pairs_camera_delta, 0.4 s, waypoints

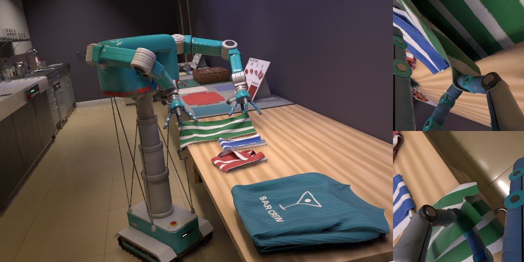R -76 -34 1762, 26 89 -37, -5 39 92, 0, tips 0 -4 119, 83 0 119, 0 4 120, -79 0 121. L 255 -88 1820, 12 91 -40, -10 41 90, 0, tips 0 8 121, 83 0 119, 0 -2 117, -76 0 122. Base. Camera 1357, -11 -95 -29

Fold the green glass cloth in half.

R: position x=-2 y=+12 z=+22 rotation rx=-1.1 ry=+0.2 rz=+0.0 grip=+1 thumb thumb_x=+0 thumb_y=+20 thumb_z=-16 index index_x=+3 index_y=+0 index_z=-2 middle middle_x=+0 middle_y=-31 middle_z=-31 ring ring_x=+0 ring_y=+0 ring_z=+0 | L: position x=-1 y=+12 z=+24 rotation rx=-0.8 ry=+0.2 rz=-0.4 thumb thumb_x=+0 thumb_y=-22 thumb_z=-18 index index_x=+2 index_y=+0 index_z=-1 middle middle_x=+0 middle_y=+25 middle_z=-25 ring ring_x=+0 ring_y=+0 ring_z=+0 | base forward=+0 left=+0 turn_left=+0.0
